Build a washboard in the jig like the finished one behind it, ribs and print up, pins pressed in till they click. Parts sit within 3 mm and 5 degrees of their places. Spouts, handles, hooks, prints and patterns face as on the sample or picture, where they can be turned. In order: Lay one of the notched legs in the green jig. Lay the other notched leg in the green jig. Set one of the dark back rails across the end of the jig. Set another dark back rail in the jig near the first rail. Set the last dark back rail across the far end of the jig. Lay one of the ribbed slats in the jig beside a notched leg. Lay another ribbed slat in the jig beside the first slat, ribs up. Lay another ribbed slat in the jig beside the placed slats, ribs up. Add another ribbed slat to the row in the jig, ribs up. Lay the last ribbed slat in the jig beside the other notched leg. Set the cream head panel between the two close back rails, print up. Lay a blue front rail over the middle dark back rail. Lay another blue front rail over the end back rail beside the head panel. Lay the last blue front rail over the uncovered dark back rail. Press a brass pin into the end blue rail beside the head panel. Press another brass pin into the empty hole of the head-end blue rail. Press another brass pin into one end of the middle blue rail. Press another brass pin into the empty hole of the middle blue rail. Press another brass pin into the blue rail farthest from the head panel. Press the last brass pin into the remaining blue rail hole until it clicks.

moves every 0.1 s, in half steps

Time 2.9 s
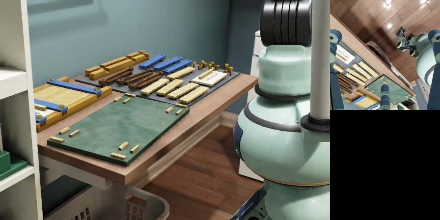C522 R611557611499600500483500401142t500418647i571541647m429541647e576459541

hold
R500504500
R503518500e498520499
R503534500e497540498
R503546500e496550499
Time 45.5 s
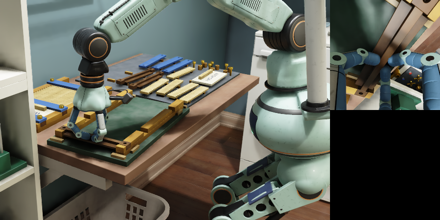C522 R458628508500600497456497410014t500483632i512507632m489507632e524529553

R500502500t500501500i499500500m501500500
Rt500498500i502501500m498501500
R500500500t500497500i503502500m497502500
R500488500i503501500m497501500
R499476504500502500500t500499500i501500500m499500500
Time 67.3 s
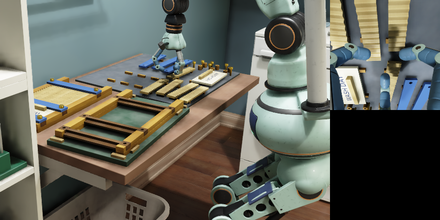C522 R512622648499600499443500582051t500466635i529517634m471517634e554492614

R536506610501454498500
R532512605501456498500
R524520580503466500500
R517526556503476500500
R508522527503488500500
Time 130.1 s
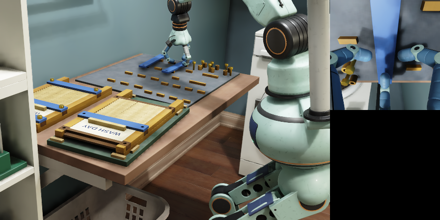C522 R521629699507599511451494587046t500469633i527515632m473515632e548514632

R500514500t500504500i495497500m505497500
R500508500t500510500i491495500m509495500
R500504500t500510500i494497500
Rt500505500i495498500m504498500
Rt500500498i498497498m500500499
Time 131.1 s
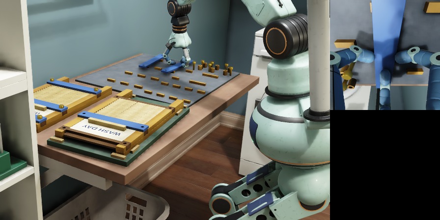C522 R521631699507599511451494587033t500474633i522514633m481511631e548515633

R500484500
R500466497
R492442480500494500500
R485426458500488500500
R474438426498482499500
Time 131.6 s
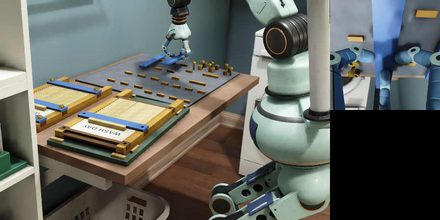C522 R520620695506599512447493585033t500474633i522514633m481511631e550507626

R465460400498474499500
R460480387497470500500i498496499
R459494384496470499500
R457498383496470499500
R457500383496470499500
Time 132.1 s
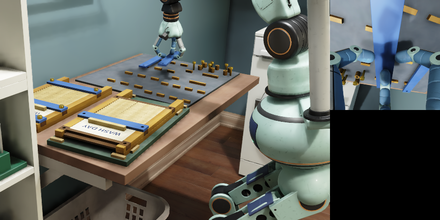C522 R509614665504599511427495568034t500473633i522513633m481511631e550496608

R459500381496470499500
R458500385497470500500
R457500383496470502500
R457500383496470502500
R457500383497468500500
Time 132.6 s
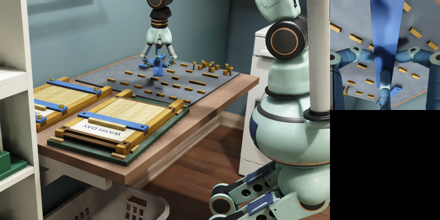C522 R499614636501599510412496547034t500473633i522513633m481511631e550491594

R459500384497470500500
R459500381497470500500
R459500381497470500500
R457500383497470500500
R457500383499470502500
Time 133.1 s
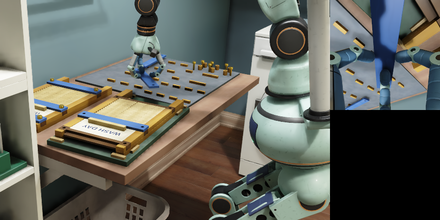C522 R486614600497600509401496516034t500473633i522513633m481511631e547491583

R459502384499470502500
R459500381497468500500
R457500383499468502500
R459502384499470502500
R459500384499470502500
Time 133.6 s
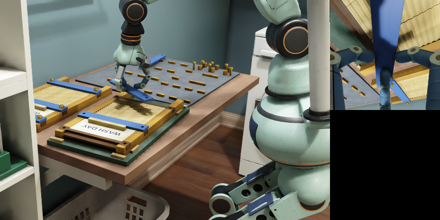C522 R475614568494599508401495487034t500473633i522513633m481511631e542494573

R459500381499470502500
R459500384499470502500
R460502387499470502500
R459502384500470503500
R461502385500470503500
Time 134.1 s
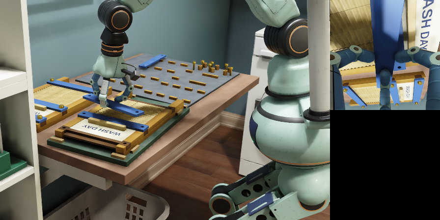C522 R464615536491599507409495460034t500473633i522513633m481511631e534502559

R461508388502470501500
R464516397502474501500
R473528423500480503500
R481538447499486502500
R490530476499494502500
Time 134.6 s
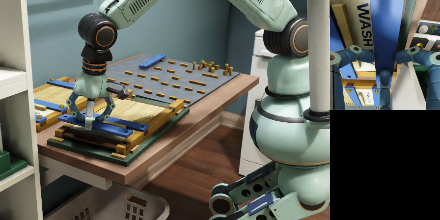C522 R455620512489599506420495441034t500473633i522513633m481511631e526515546

R497518493
hold
R502502501
hold
hold
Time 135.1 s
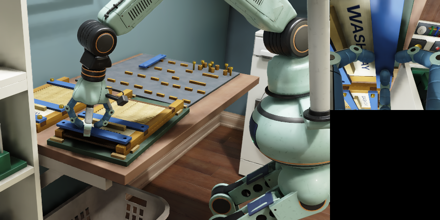C522 R455623511488599506420494440034t500473633i522513633m481511631e526516545

R499506502
R499510502
R500510500
hold
R500502500
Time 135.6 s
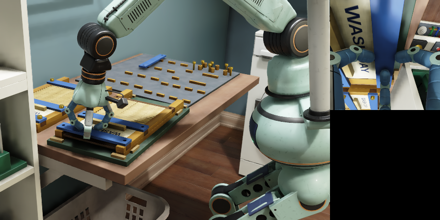C522 R455625511488599506420494440034t500473633i522513633m481511631e525517545

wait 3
R500502500t500501500i499498499
Rt500499500i499500500
Rt500498500i502501500m498501500
R500500500t500496500i504502500m496502500
R502488501
R501476506500502500500t500497500i504502500m495503501
